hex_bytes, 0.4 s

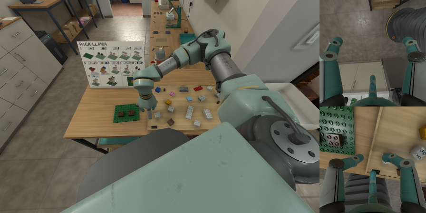R -63 527 318, 0 100 1, 96 1 -26, 51, tips 0 -33 146, 29 17 146, -29 17 147. L -519 271 -36, 0 100 0, 89 0 45, 142, tips 0 82 147, 71 -41 147, -71 -41 147. Base. Head -27 56. Camera 1437, 0 83 56, 100 0 0

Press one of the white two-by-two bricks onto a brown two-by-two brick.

8399488887FF8017E0A528008008008008008008008008007FF8047FF800800800000800800800800800800800800800800800800800800
